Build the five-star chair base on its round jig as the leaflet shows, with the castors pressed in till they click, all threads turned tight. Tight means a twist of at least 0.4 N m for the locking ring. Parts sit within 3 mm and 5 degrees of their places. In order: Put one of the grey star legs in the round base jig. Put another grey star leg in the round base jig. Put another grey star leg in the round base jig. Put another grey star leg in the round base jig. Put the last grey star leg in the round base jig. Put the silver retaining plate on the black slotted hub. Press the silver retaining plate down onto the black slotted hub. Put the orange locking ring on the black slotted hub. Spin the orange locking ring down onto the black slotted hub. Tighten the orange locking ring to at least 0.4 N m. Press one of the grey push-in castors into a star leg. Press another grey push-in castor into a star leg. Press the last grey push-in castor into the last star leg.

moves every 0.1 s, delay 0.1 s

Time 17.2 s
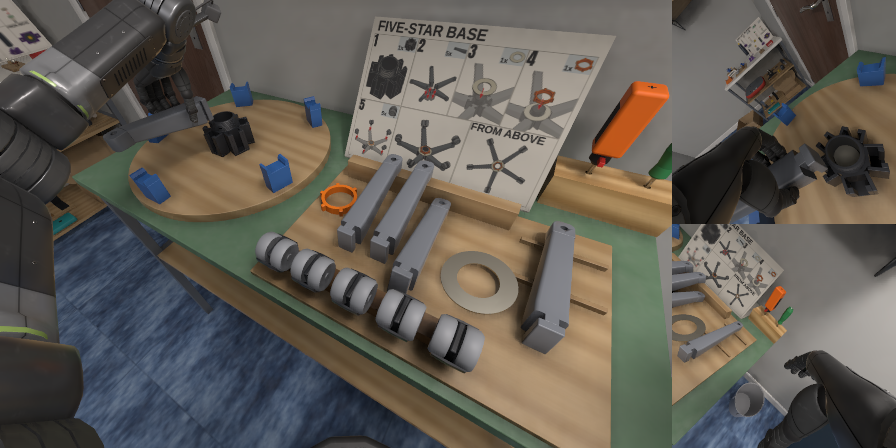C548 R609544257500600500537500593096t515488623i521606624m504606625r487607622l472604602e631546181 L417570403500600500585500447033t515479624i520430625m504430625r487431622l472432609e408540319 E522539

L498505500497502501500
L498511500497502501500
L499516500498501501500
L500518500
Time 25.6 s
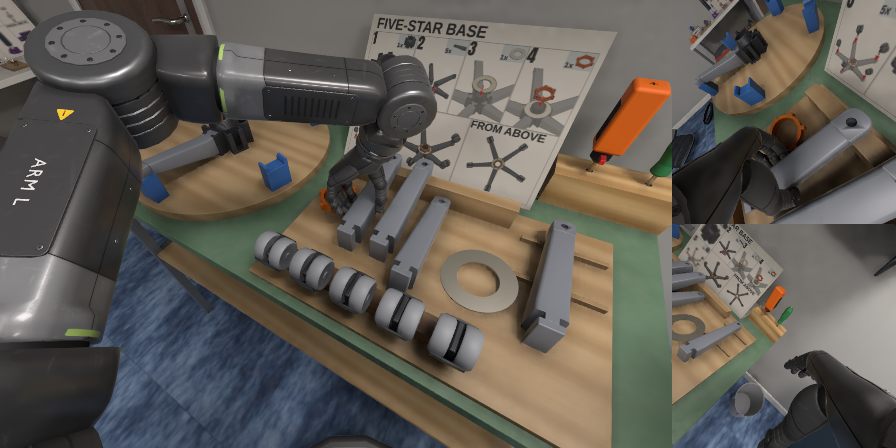C548 R609543256500600500537500593096t515488623i521606624m504606625r487607622l472604602e630546182 L511594350520597487582476448037t515480625i521429626m504428626r487429622l473425609e447526327 E522539

Lt501482496i499508498m500503499
Lt502471491i499512496m500505497r501504499
Lt502470491i499515496m500507498
Lt502471491i500517496m500509498r501506498l499502500
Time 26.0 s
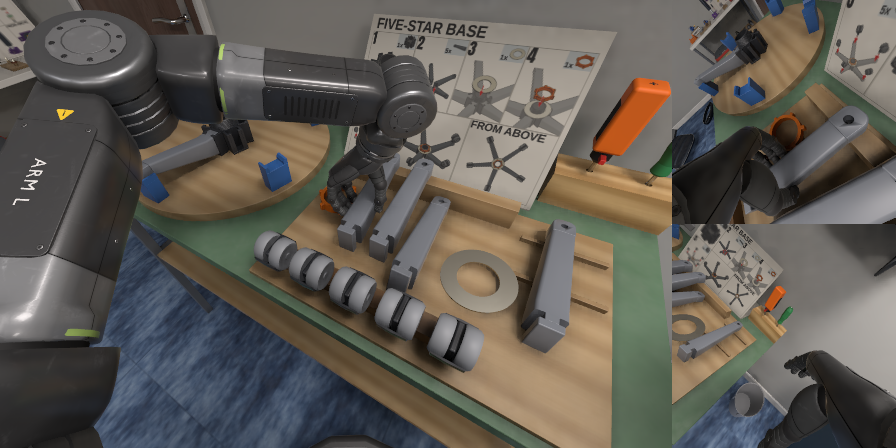C548 R609543256500600500537500593096t515488623i521606624m504606625r487607622l472604602e630546182 L511594350520597487582476448033t516477624i521429625m504429625r487430622l473431609e447526327 E522539

Li500518495
Ll500502500
Lm501508497r500504499
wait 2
L499492500
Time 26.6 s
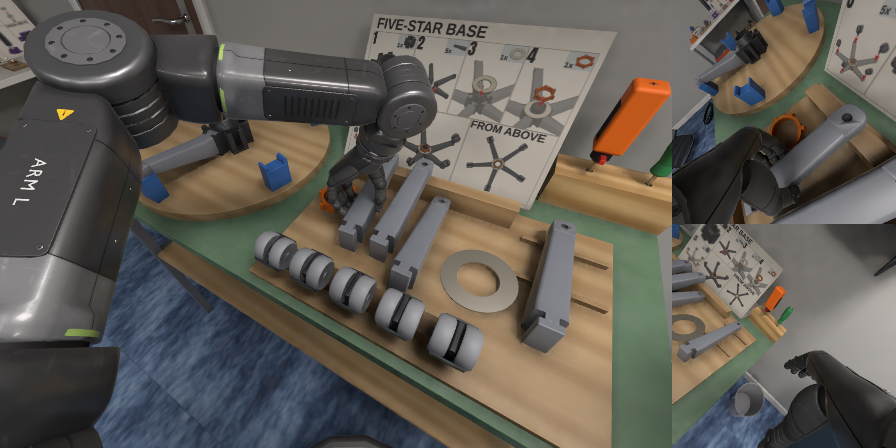C548 R609543256500600500537500593096t515488623i521606624m504606625r487607622l472604602e630546182 L511594350520597487582476448033t516478624i521430625m504429625r487430622l473433609e447526327 E522539

L499479500e500489496
L497462500500501500500e496479492
L492449499500503500500
L480451499500507500500t500472491i499516496l500502500
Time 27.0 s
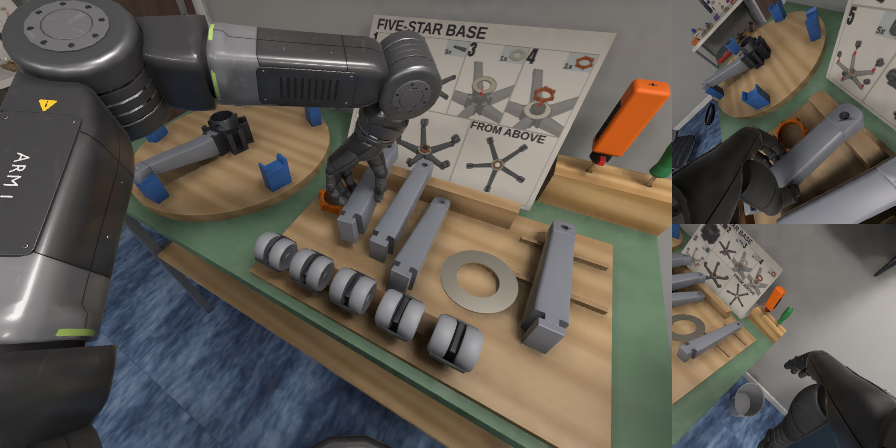C548 R609544256500600500537500593096t515488623i521606624m504606625r487607622l472604602e630546182 L510582350520597487581476447032t516477624i521430625m504430625r487430622l473433609e445520324 E522539

L465465500500513499500
L452480501500518499500
L447490501500520500500
L446494500500520500500e443507484
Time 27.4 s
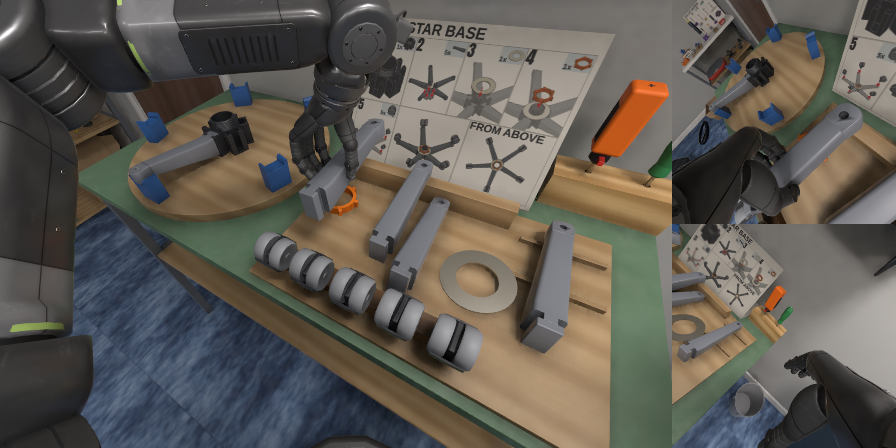C548 R609544257500600500537500593096t515488623i521606624m504606625r487607622l472604602e630546182 L495572350517597483569476431032t516477624i521430626m504430625r487430622l472434610e427518321 E522539

L447496500500520500500t499472491r501504499l500500499e445510481
L447496500500521500500e443514477
L448496500500521500500
L447495500500521500500
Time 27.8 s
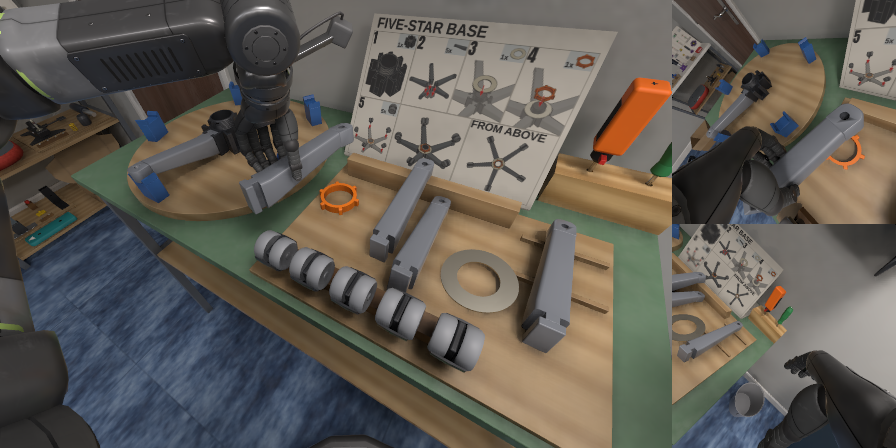C548 R609543256500600500537500593096t515488623i521606624m504606625r487607622l472604602e630546182 L475571350512597479547476415032t516477624i521430626m504430625r488430622l472433609e406523312 E522539

L447495499500520500500
L447495499500520500500
L448496500500520500500
L448496500500521501500t498472491l501501500
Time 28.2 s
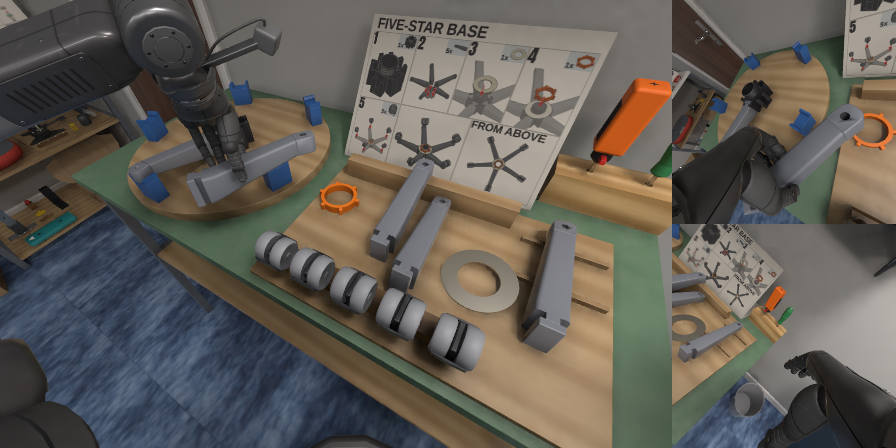C548 R609543256500600500537500593096t515488623i521606624m504606625r487607622l472604602e631546182 L454570351506597477523476406032t516477624i521430626m504430625r488430622l472433609e389533301 E522539

L448496500500521501500
L448496500500521500500
L448496500500521500500
L454496499500518500500
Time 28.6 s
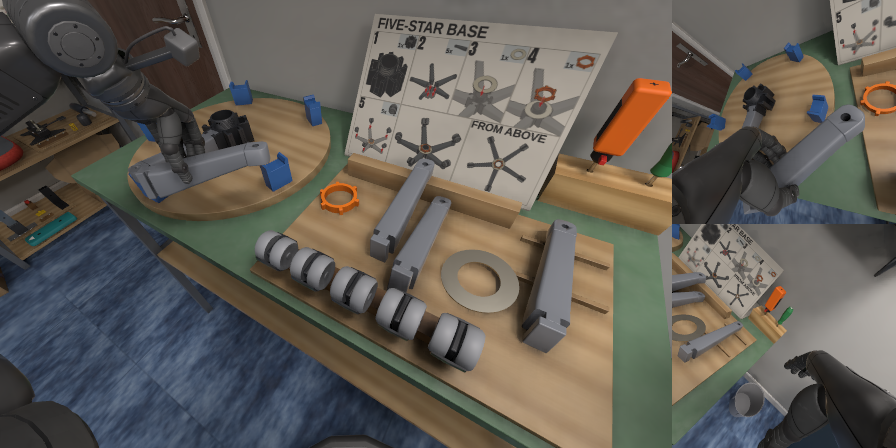C548 R609543256500600500537500593096t515488623i521606624m504606625r487607622l472604602e631546182 L434569351500597476497476403032t515477624i521430626m504430625r488430622l473433609e379544290 E522539

L464496499500514500500
L477497500500510500500
L489498500
hold
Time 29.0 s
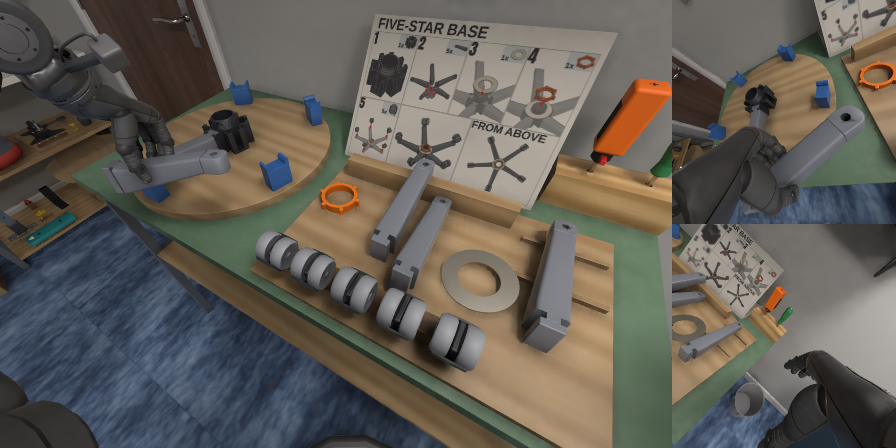C548 R609543256500600500537500593096t515488623i521606624m504606625r487607622l472604602e631546182 L424568351497597476483476404032t515477624i521430626m504430625r488430622l473433609e376548285 E522539

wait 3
L501499500
L502499500
hold
hold
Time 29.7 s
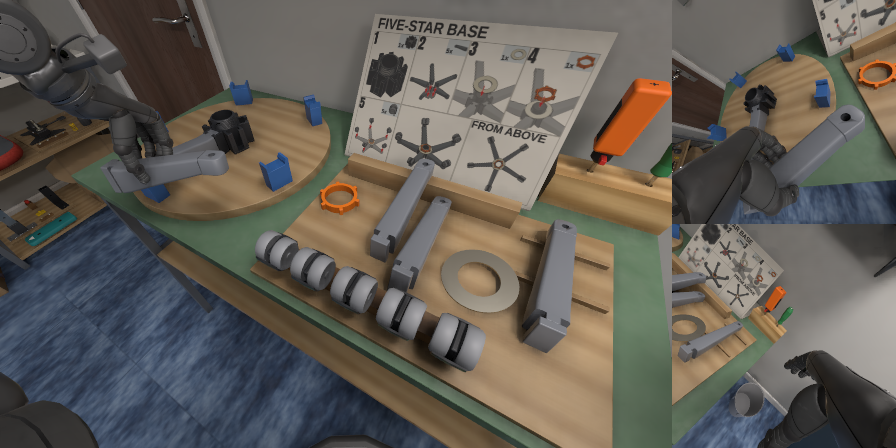C548 R609543256500600500537500593096t515488623i521606624m504606625r487607622l472604602e631546182 L424568351496597476483476404032t515477624i521430626m504430625r488430622l473433609e376548285 E522539

Lm500507498l499501500
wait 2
B499502497
B497509489
B494520476
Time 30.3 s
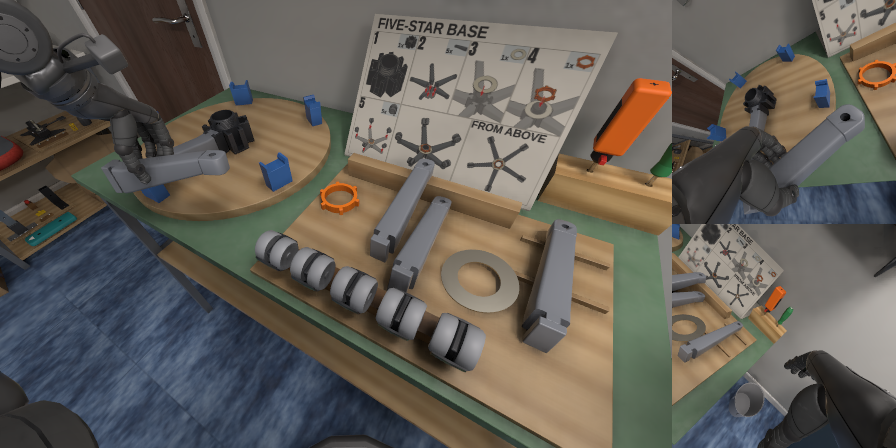C548 R609543256500600500537500593096t515488623i521606624m504606625r487607622l472604602e629546181 L424568351496597476483476404032t515477624i521430626m504430625r488430622l472433609e375548286 E522539

B491531463
L496500500 B488542451
B486550441
B484557433
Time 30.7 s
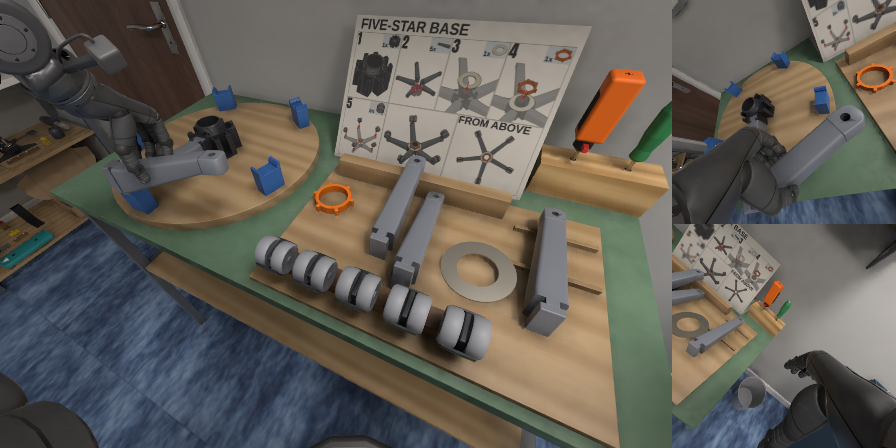C548 R609543256500600500537500593096t515488623i521606624m504606625r487607622l472604602e626546180 L424568351496597476483476404032t515477624i521430626m504430625r488430622l472433609e374548288 E522539

Li500516495l501502500 B483563426
B483566422
B483568420
B483568420
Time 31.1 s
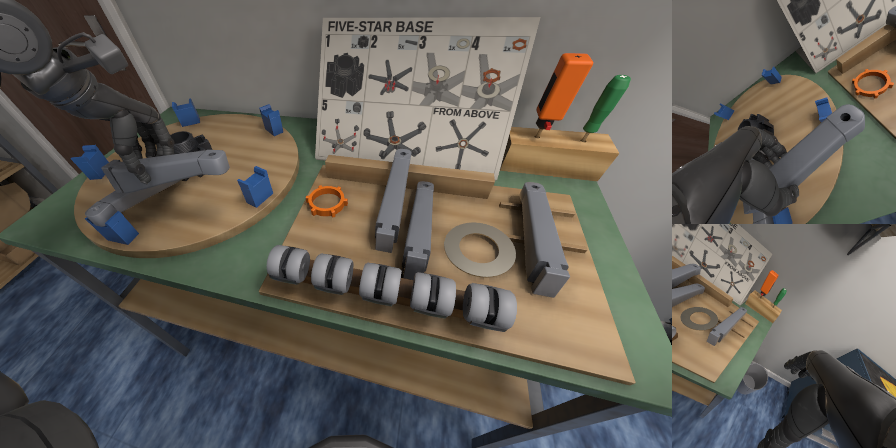C548 R609543256500600501537499593096t515488623i521606624m504606625r487607622l472604602e626546179 L424568351496597476483476404032t515477624i521430625m504430625r488430622l472433609e374548289 E522539

B483567421
B484562426
B484558431
B486551440
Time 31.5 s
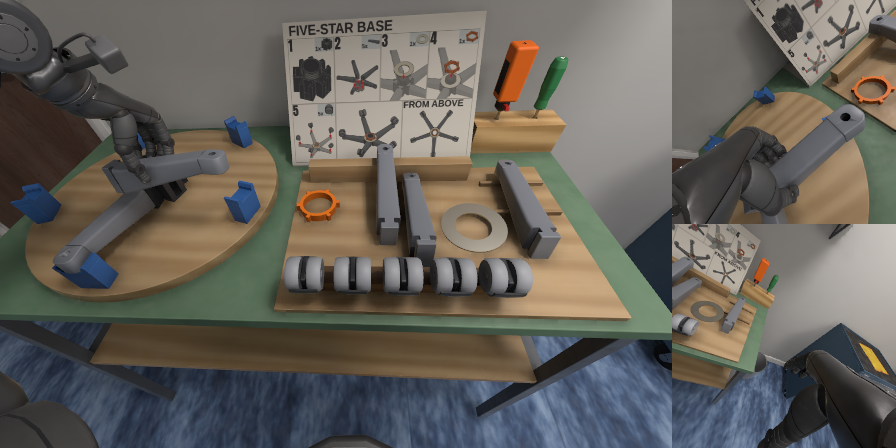C548 R609543256500600501537499593096t515488623i521606624m504606625r487607622l472604602e627546179 L424568351496597476483476404032t515477624i521430625m504430625r488430622l472433609e375548288 E522539

B488541452
B491532463
B493521475
B497510487
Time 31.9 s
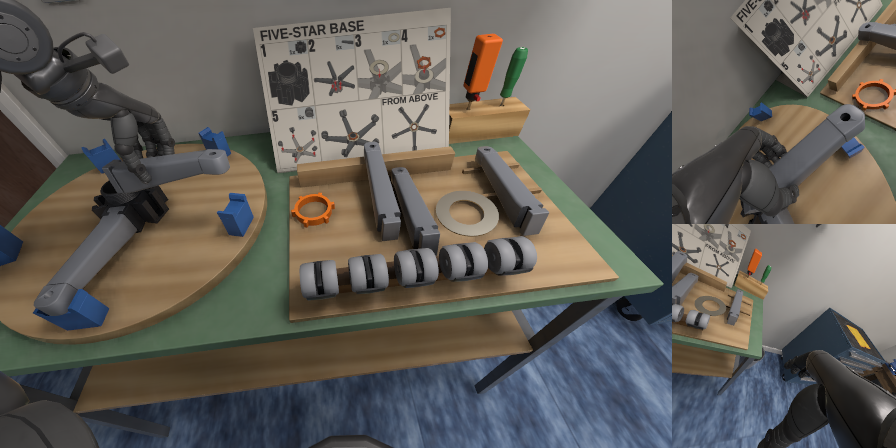C548 R610543256500600501537499593096t515488623i521606624m504606625r487607622l472604602e631546181 L425568351496597476483476405032t515477624i521430625m504430625r488430622l472433609e377548286 E522539

hold
hold
hold
hold
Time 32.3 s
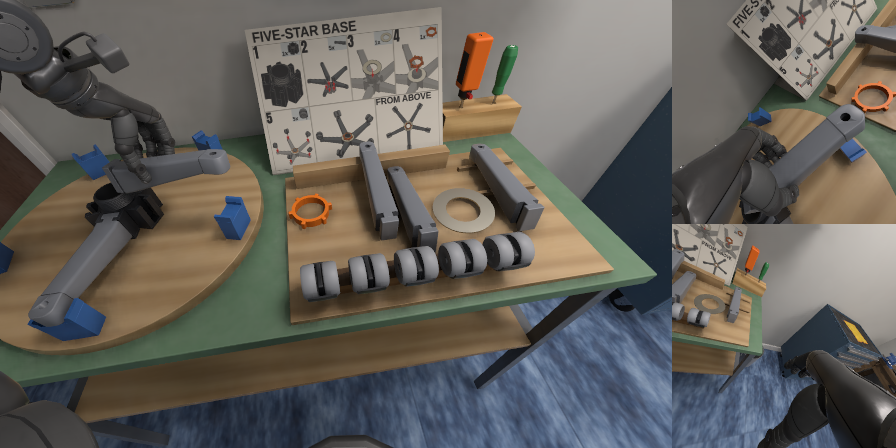C548 R610543256500600500538500593096t515488623i521606624m504606625r487607622l472604602e630546182 L424568351496597476483476404032t515477624i521430625m504430625r488430622l472433609e375548285 E522539

hold
hold
hold
hold
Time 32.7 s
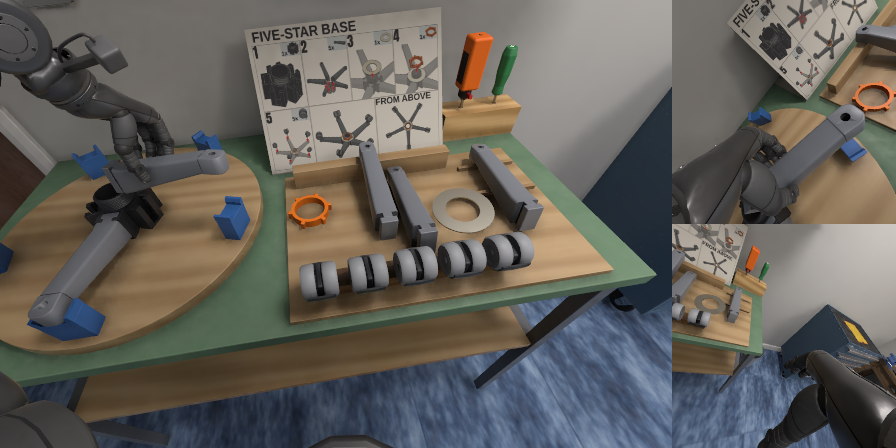C548 R609543256500600500537500593096t515488623i521606624m504606625r487607622l472604602e631546182 L424568351496597476483476404032t515477624i521430625m504430625r488430622l472433609e376548285 E522539

L500499499502501500500
L498500499504501499500
L497501499505501499500
L497501498505501499500
L498501498504502499500
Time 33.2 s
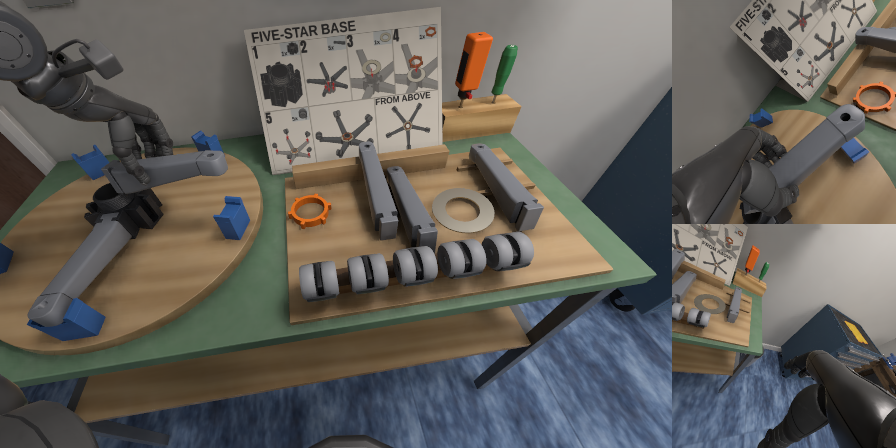C548 R609543256500600500537500593096t515488623i521606624m504606625r487607622l472604602e631546182 L423568351497598481481481404032t515477624i521430625m504430625r488430622l472433609e375550282 E522539

L498501498505502499500
L498502499505501499500
L498504499505501499500
L499511499
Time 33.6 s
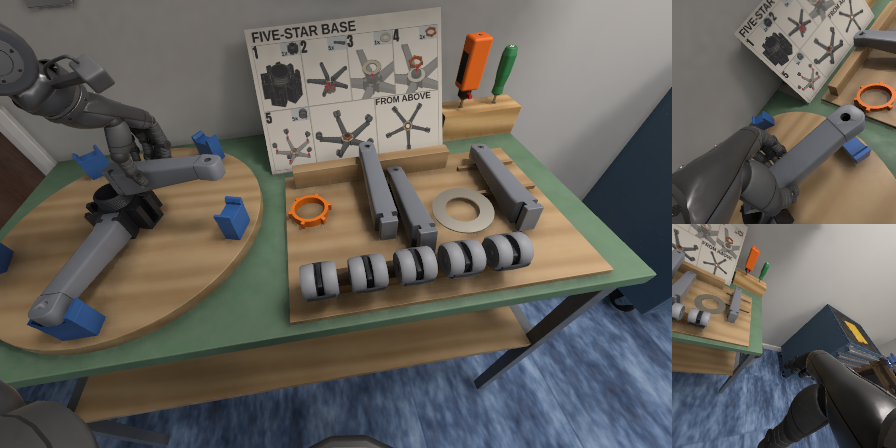C548 R609543256500600500537500593096t515488623i521606624m504606625r487607622l472604602e631546182 L422570351498599487479487403032t515477624i521430625m504430625r488430622l472433609e373553279 E522539

L499518499t498472491i500516496r500505498
L500524499
L500525500
L500526500501500500500
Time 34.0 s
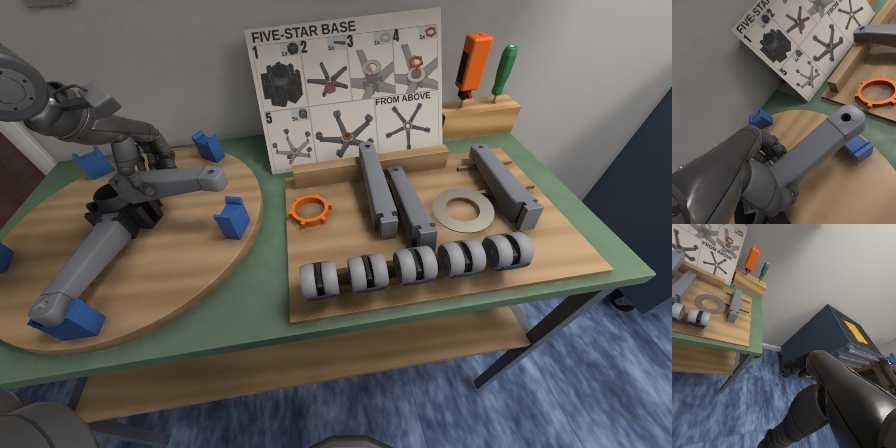C548 R609543256500600500537500593096t515488623i521606624m504606625r487607622l472604602e631546182 L422577350498599489479489403032t515477624i522430625m504430625r487430621l472433609e372556275 E522539

L500526500
L501525499r500504499
L501521500
L501513500
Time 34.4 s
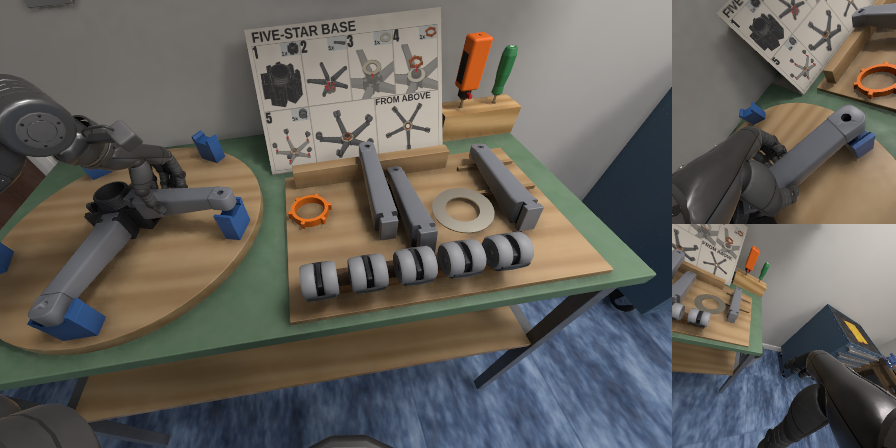C548 R609543256500600500537500593096t515488623i521606624m504606625r487607622l472604602e631546182 L422587350498599490479489403032t515477624i522430625m504430625r487430621l473433609e371558272 E522539

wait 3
L500499500t499486497i500508498m500504499r500502499l500501500
Lt500501500i500501500m500501500r500501500l501500500
Li500499500m500499500r500499500l500499500
Lt500501500i500498500m500498500r500498500l500498500
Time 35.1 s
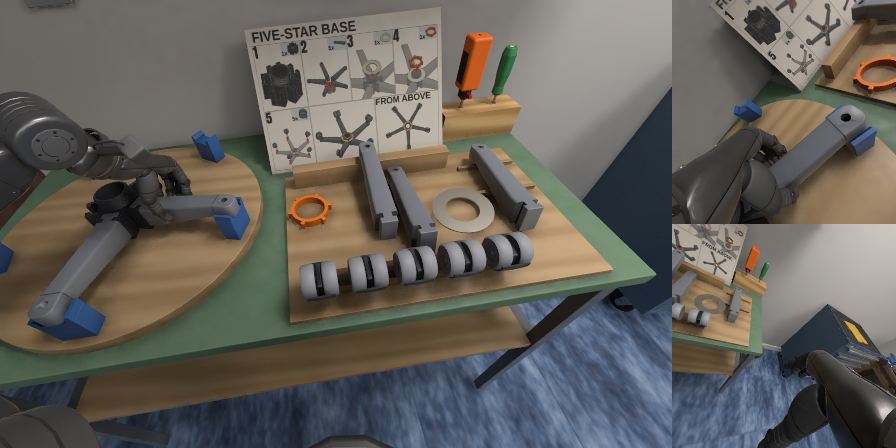C548 R609543256500600500537500593096t515488623i521606624m504606625r487607622l472604602e631546182 L422590351498599490479490403035t515479624i522430626m504429625r487430621l473432609e371558272 E522539

Lt500501500i500498500m500497500r500497500l500497500
Lt500502500i500497500m500497500r500497500l500496500
Lt499508500i500492500m500492500r500492500l500487500
Lt500507500r500492500l500488500
Lt500505500
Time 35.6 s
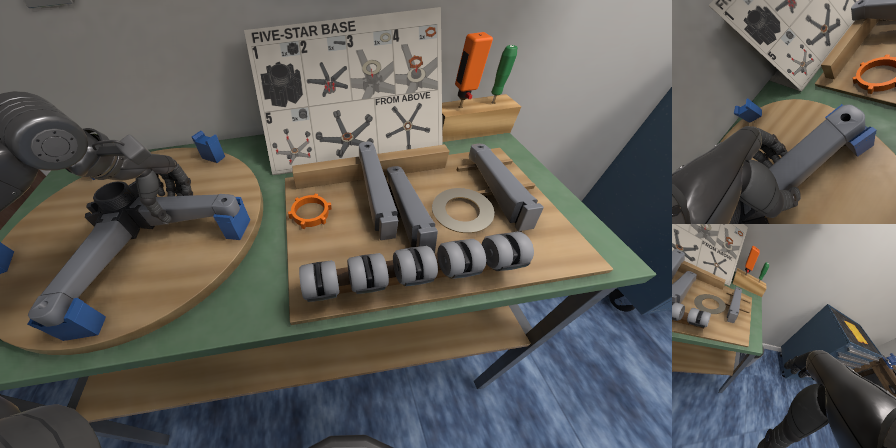C548 R609543256500600500537500593096t515488623i521606624m504606625r487607622l472604602e631546182 L422590350498599490479490403046t515484625i522423626m504423625r487423621l473423610e371558272 E522539

Li499498500
Lr501499500
hold
hold
Lt500499500
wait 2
L501492500
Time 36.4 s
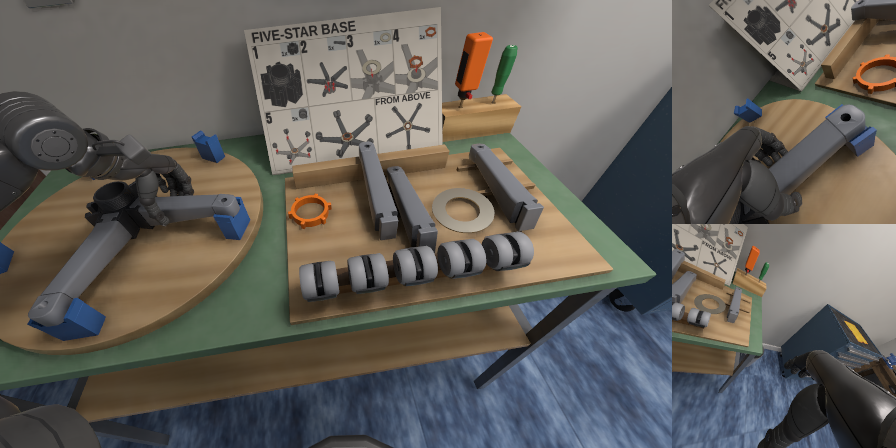C548 R609543256500600500537500593096t515488623i521606624m504606625r487607622l472604602e631546182 L422590350498599490479490403052t515487625i521420626m504419625r488419621l473418609e371558272 E522539

L501478500
L507464500500502500500
L518456500499504500500
L535464501499508499500
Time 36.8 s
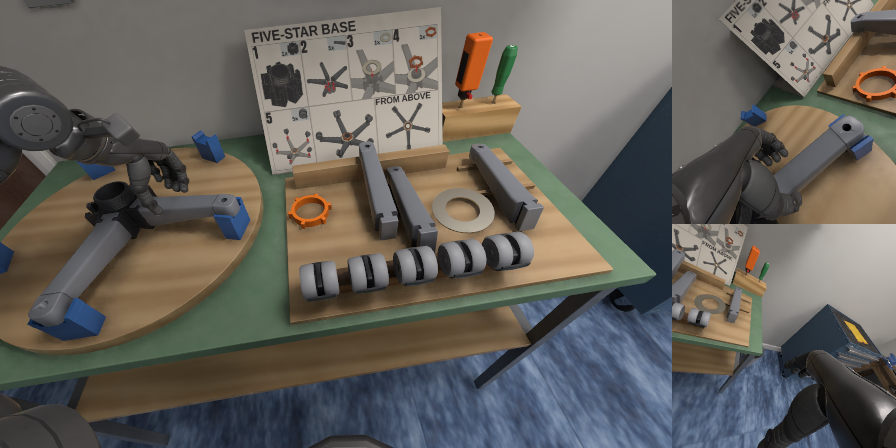C548 R609543256500600500537499593096t515488623i521606624m504606625r487607622l472604602e631546182 L425578350498599490476490403052t515487625i521420626m504419625r488419621l473418609e372555276 E522539

L550481501499511498500
L560497501500513498500
L564503501500513498500
Re500500501 L564503501500514498500e520475533
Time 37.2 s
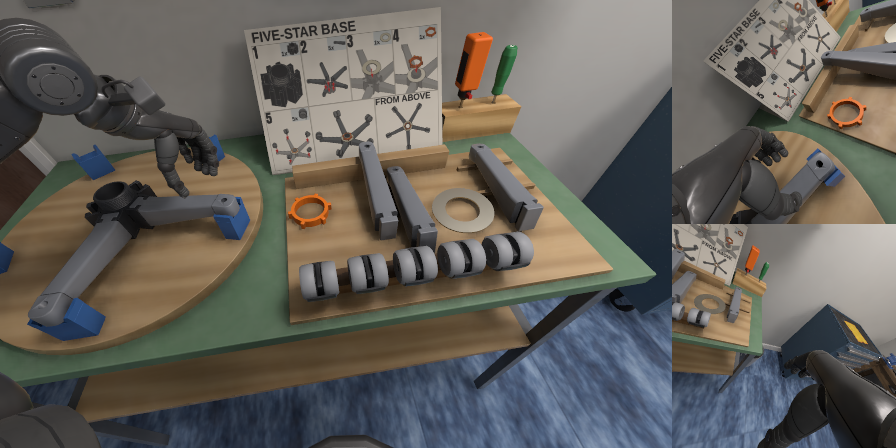C548 R609543256500600500537500593096t515488623i521606624m504606625r487607622l472604602e631546182 L445574351498599489461490408052t515487625i521420626m504419625r488419621l473418609e377547288 E522539

L564503501499514497500
L563502501499514497500
L564504500499514497500
L564504501500514497500
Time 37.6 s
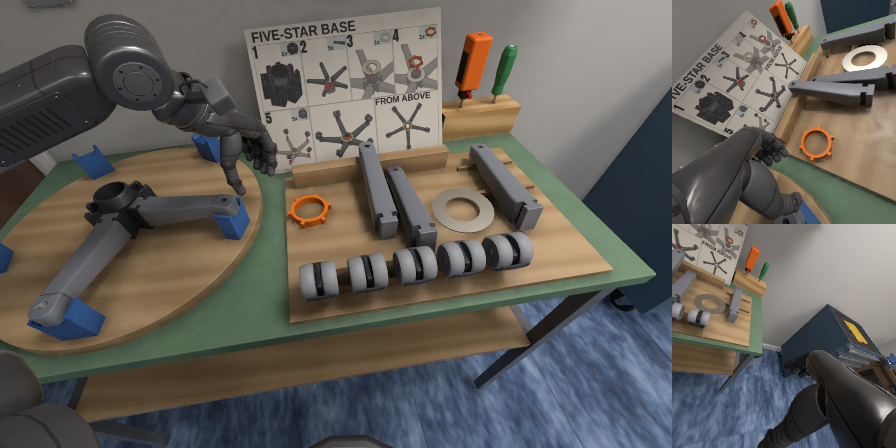C548 R609543256500600500537500593096t515488623i521606624m504606625r487607622l472604602e631546182 L470576351499599488444489418052t515487625i521420626m504419625r488419621l473418609e387538301 E522539

L563503501500513497500e537482533
L563503501500513497500e541483532
L562503501500514497500e543486530
L563503501500514497500e547489529
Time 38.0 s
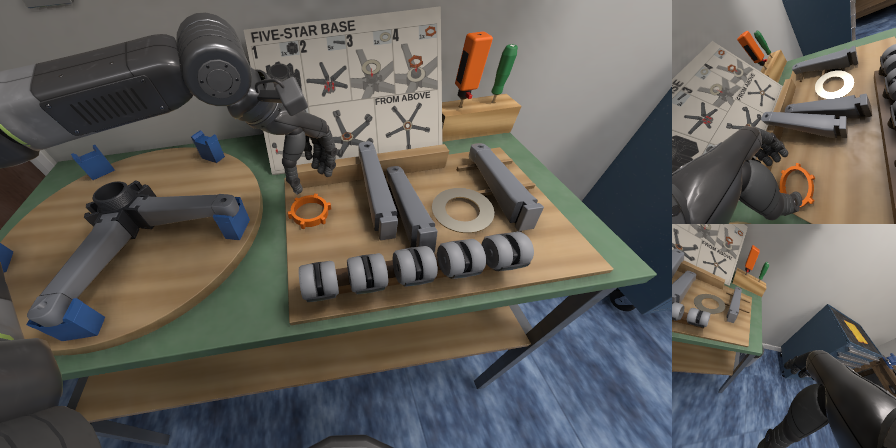C548 R609543256500600500537500593096t515488623i521606624m504606625r487607622l472604602e631546182 L494577351500599487430491429052t515487625i521420626m504419625r488419621l473418609e403531313 E522539

L563503501500514497500
L563503501500514497500
L563503501500514497500
L563502501500514497500e554502519
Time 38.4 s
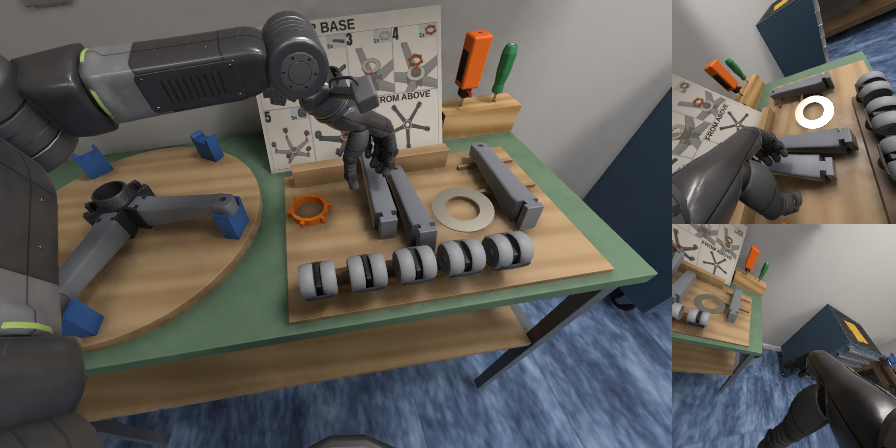C548 R609543256500600500537500593096t515488623i521606624m504606625r487607622l472604602e630546182 L519579351500599487418492444052t515487625i521420626m504419625r488419621l473418609e422530323 E522539

L562503500500513497500e557503516
L562502500500513497500e557505512
L562504501500514498500
L562502502500514497500
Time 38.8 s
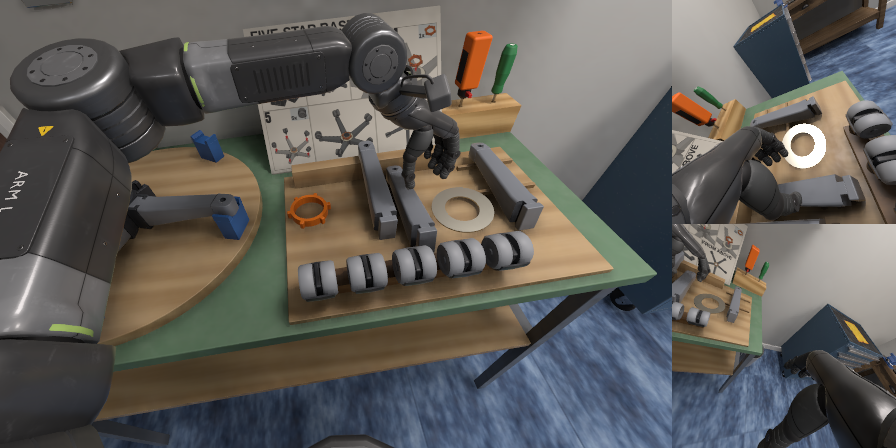C548 R609543256500600500537500593096t515488623i521606624m504606625r487607622l472604602e630546182 L543580351500599486409494459052t515487625i521420626m504419625r488419621l473418609e445532328 E522539

L562503501500514497500
L562503501500513497500
L562502501500513497500e573515487
L556502501501512497500
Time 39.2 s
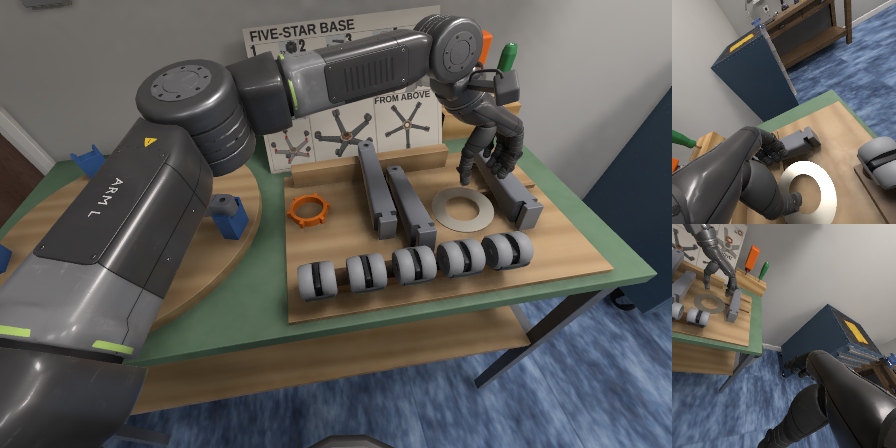C548 R609543256500600500537500593096t515488623i521606624m504606625r487607622l472604602e630546182 L567582351500599484403497477052t515487625i521420626m504419625r488419621l473418609e471539327 E522539

L544501500501510498500
L527501500501506499500
L511499500500503499500
hold
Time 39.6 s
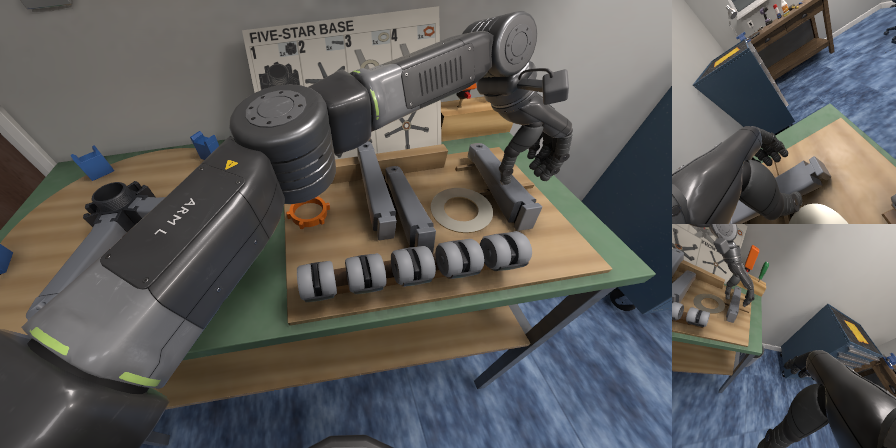C548 R609543256500600500537500593096t515488623i521606624m504606625r487607622l472604602e630546182 L580583351500599485401498486052t515487625i521420626m504419625r488419621l473418609e487542321 E522539

hold
hold
hold
hold
